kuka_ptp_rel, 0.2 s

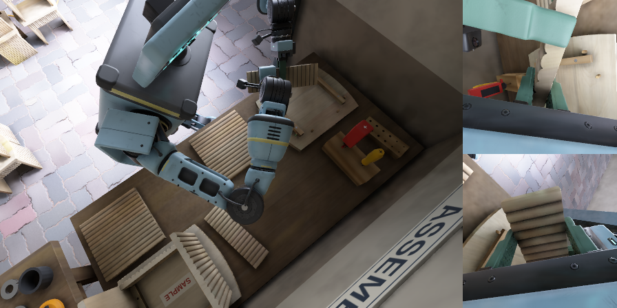R joints 116 24 -69 114 103 -66 -107, 391 68 196, -19 68 -71, -19 68 71, 71. L joints 123 55 -78 126 100 -55 -93, 455 89 190, 18 -68 -71, -20 68 -70, 17. Torso joints 303. Base. Camera 407 -447 880, -11 32 -94, 98 16 -6

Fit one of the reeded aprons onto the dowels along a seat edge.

R: PTP_REL {A1 -0.11, A2 0.00, A3 0.01, A4 -0.11, A5 0.18, A6 -0.05, A7 -0.05}
R: GRIP(91.8)
L: GRIP(0.0)
